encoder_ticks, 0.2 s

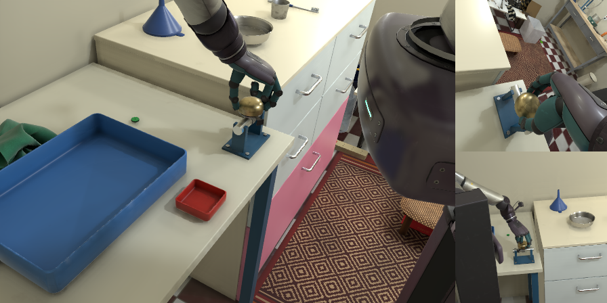R joints 0 89 -53 92 43 47 97, 305 -337 885, 1 1 -100, -92 -39 -1, 49, tips 16 15 124, 24 78 125, 6 79 125, -10 41 58, -21 40 52. Torso joints 886. Camera 247 475 1373, 10 -79 -61, -98 -18 7
2052,3066,1445,3091,2538,2584,3150,49,16,15,124,24,78,125,6,79,125,-10,41,58,-21,40,52,886

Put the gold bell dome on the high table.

2043,2994,1544,3235,2510,2220,2847,34,16,36,120,23,70,124,6,69,123,-10,42,56,-21,40,52,887
